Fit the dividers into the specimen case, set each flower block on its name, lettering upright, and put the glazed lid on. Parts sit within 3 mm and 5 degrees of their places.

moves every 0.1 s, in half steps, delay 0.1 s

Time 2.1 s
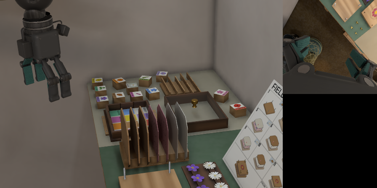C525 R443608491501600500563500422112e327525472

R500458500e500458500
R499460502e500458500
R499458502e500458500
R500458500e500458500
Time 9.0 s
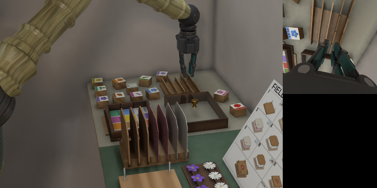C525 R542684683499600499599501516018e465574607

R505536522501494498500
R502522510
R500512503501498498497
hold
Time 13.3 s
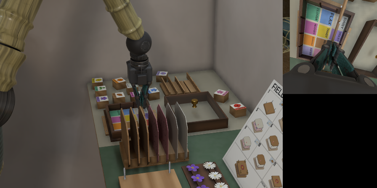C525 R492685618499600506598500519003e447525575

R494514492500500500500
R497510497
hold
R500502500
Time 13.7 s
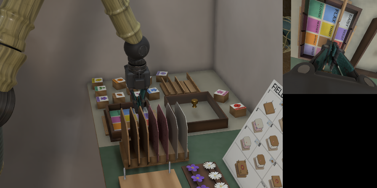C525 R492687617499600506598500519003e448525575

hold
hold
hold
hold
R499504502
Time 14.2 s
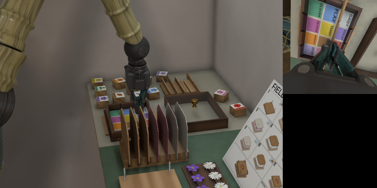C525 R492687617499600506598500519003e448525575

R500510503500500497500
R502514501
R500512500
R500510500
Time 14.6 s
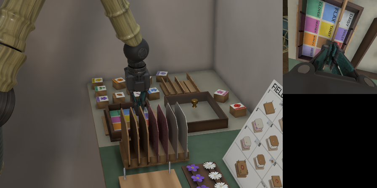C525 R492690617500600506598499519003e449527577

R500506497
R500504497
R500504497500498500500
R498506499497498500500
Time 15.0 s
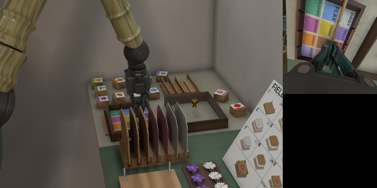C525 R492691617500600506598499519003e450528577

R499508502493500499500
R500508503493502499500
R500508503496502499500
R500512500497500497500
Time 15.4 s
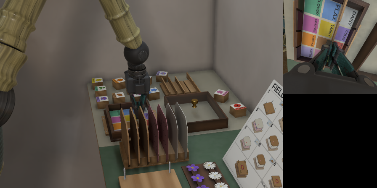C525 R492693617500600502598499519003e447530582

R500516500
R499518502497500500500
R499516502
R500510500
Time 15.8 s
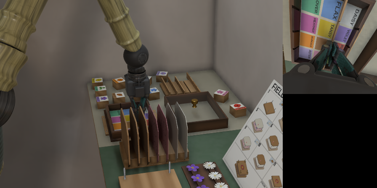C525 R492697617501600500598499519003e448533585

hold
hold
R500502500500500500510
hold
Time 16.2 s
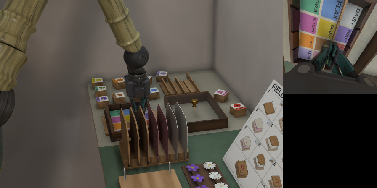C525 R492697617501600500598499519003e448533585

hold
hold
R499488502
R499472502
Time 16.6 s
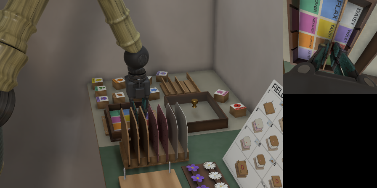C525 R492696617501600500598499519016e447532585

R510460513
R529458534
R548470558e493512518
R562488575e506532534
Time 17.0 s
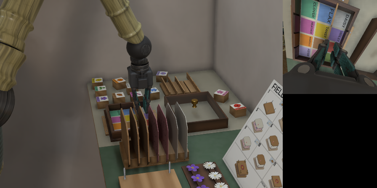C525 R498688624501600500598499519016e444531585

R569498583e519544539
R570500584e526548537
R569500583e527552536
R568500585e530556536
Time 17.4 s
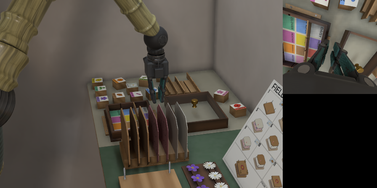C525 R513688643500600499598500519016e449541593

R569500586e532558534
R569502583e533562532
R569502583e536568532
R569500583e538572529
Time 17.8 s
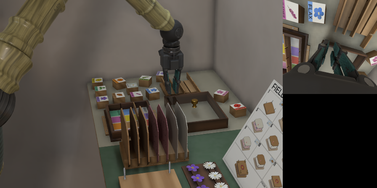C525 R528688661500600499598500519016e457555601

R570500584e539578528
R570502584e542588527
R567502579e542590524
R561502571e540592520
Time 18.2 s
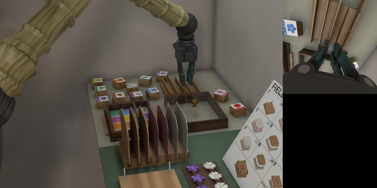C525 R542688680500600499598500519016e466574607

R545508555503500500500e533580514
R527520533
R514520517
R505514507
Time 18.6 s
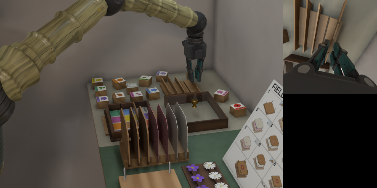C525 R549691688499600500598501519016e471589609

R500506500
R498504499
hold
hold
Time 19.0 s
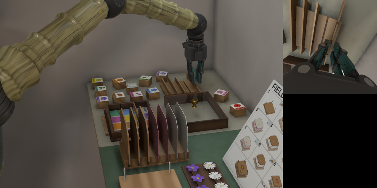C525 R549692688500600500598500519016e471589609

hold
R498512499
R498524499
R500528500
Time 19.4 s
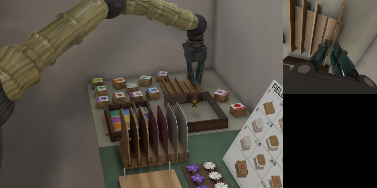C525 R549695688500600500598500519016e472590609

R499520502
R497510500
hold
R500498500
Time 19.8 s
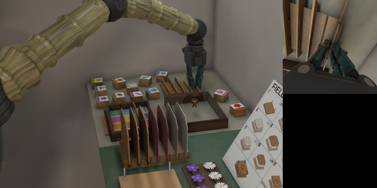C525 R549697688500600500598500519016e472592610

R500498500500500500484
R500500500
hold
hold
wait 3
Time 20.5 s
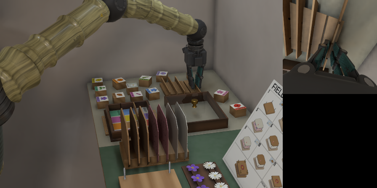C525 R549697688500600500598500519003e472592610

hold
R500496500
R498482499
R495464496
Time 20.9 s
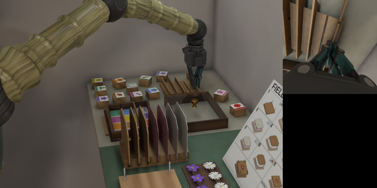C525 R549697688500600500598500519003e472591610

R483446483
R469440469
R452454452
R437476438502500501500
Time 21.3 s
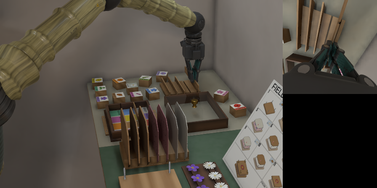C525 R545686683500600501598499519003e466574607

R429490428e455406476
R428494424e455416476
R428498424499500502500e458424473
R426500426500500503500e463430469
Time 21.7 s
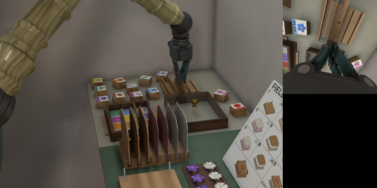C525 R530684668500600502598499519003e456555600

R426500426e466436469
R426500426502500501500e468438466
R426498426e470442464
R425498425e471446463
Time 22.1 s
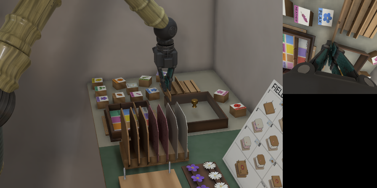C525 R514685651500600504598499519003e449540593

R426500426500500503500e474450463
R428500427e477454462
R428500427502500501500e478456461
R429498426
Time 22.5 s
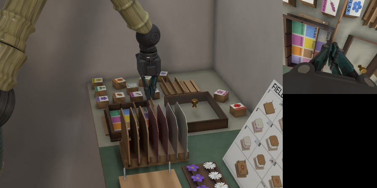C525 R498685635500600505598500519003e443530584

R429498428502500501500
R433500434
R447504445
R462508461
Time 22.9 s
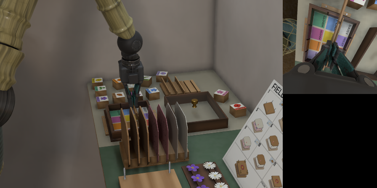C525 R483685619500600506598499519003e440522576

R478514479
R491516492
R497512497
R500506500
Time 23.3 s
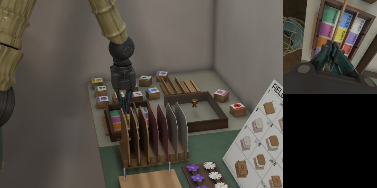C525 R479688615499600506598500519003e441523575

hold
hold
R500500500
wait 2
R500504497502500501500
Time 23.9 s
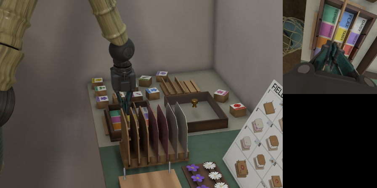C525 R479688615499600506598500519003e442523576

R500510497
R501514498
R500512500
R500510500
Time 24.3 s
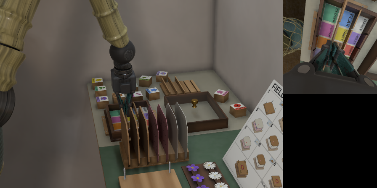C525 R480690615498600506598500519003e445524576

R500506497
R500504497
R500504497
R498506499496498499500
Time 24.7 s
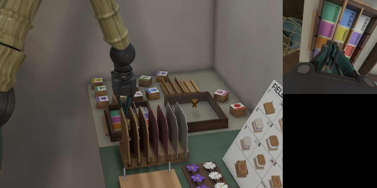C525 R480692615499600507598500519003e446525576

R498508499494500498500
R500510500494502498500
R500510500496502499500e483512527
R502514501496500499500e488514524
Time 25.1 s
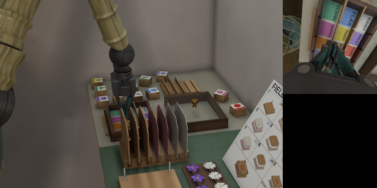C525 R479693615500600503598500519003e442527581

R502516501e496514520
R500518500e503514515
R500516500498500499500e505512512
R500512500e502510510
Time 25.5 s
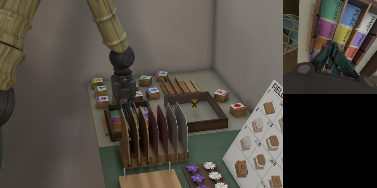C525 R480697615500600501598500519003e442530585

Re502504504
hold
hold
R500502500500500500510
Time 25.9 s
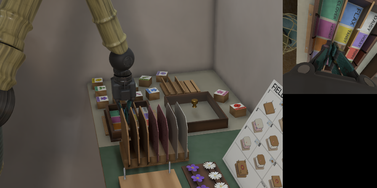C525 R480698615500600500598500519003e442530585

hold
hold
hold
R497496500
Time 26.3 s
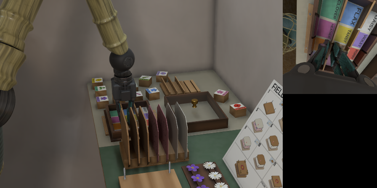C525 R480698615500600500598500519016e442530585

R499480502
R502462504
R513446521
R527446543
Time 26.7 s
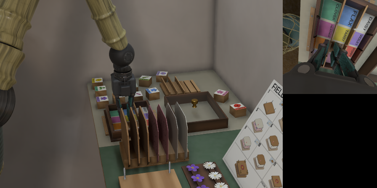C525 R481691617501600501598499519016e438526583

R542466569e482510522
R553490586e500532541
R559500595e513544547
R559500595e517548545
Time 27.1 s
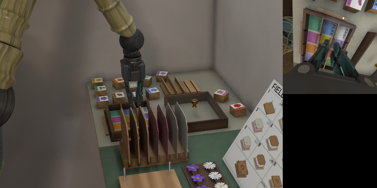C525 R491686634500600500598500519016e437531590

R560500594e521550543
R560500594e522552542
R560502594e528554539
R557502594500500500500e546554526
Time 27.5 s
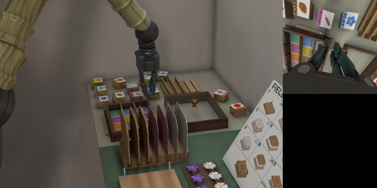C525 R504686655500600500598500519016e442543599

R558500593e549558522
R560500591
R553506583
R544510573
